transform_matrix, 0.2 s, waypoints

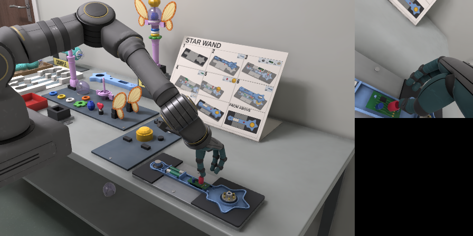R 383 -357 48, -2 0 -100, 96 -28 -2, 24, tips 13 21 104, 20 57 106, 5 58 106. Base. Camera -223 -732 527, 71 56 -43, 62 -79 0
matrix: 0.275 0.961 -0.024 0.383 0.961 -0.275 -0.001 -0.357 -0.007 -0.023 -1.000 0.048; gripper: 0.024; thumb: 0.013 0.021 0.104; index: 0.020 0.057 0.106; middle: 0.005 0.058 0.106
base: 0.000 0.000 0.000

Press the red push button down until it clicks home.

matrix: 0.271 0.962 -0.020 0.384 0.963 -0.271 -0.002 -0.352 -0.008 -0.019 -1.000 0.049; gripper: 0.023; thumb: 0.012 0.022 0.104; index: 0.020 0.059 0.106; middle: 0.005 0.059 0.105
